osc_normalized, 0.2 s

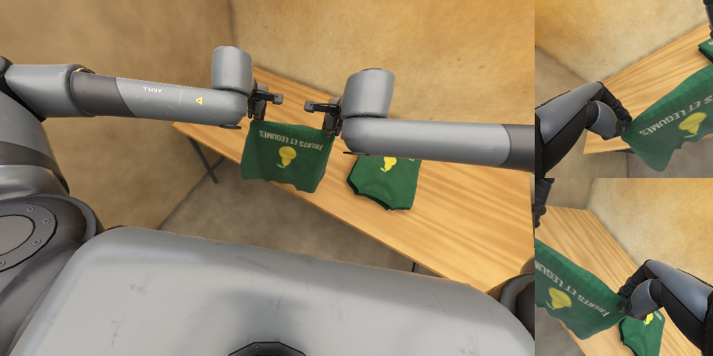R 502 -105 398, -1 0 -100, 100 -8 -1, 2, tips 14 35 124, 24 53 126, 6 55 126, -12 46 120. L 525 100 399, -1 0 -100, -100 8 1, 0, tips 14 -39 123, 24 -50 125, 6 -53 125, -13 -47 121. Base. Head 9 62. Camera 114 10 793, 46 7 -88, 16 -99 0

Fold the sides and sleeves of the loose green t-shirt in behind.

[-0.050, 0.038, -0.010, -0.004, -0.002, -0.123, 1.00, 0.000, 0.000, 0.000, 0.000, 0.000, 0.000, 0.000, 0.000, 0.000, 0.000, 0.000, 0.000, 0.048, 0.029, -0.009, 0.002, -0.003, -0.124, 1.00, 0.000, 0.000, 0.000, 0.000, 0.000, 0.000, 0.000, 0.000, 0.000, 0.000, 0.000, 0.000, 0.000, 0.000, 0.000, 0.000, 0.000]
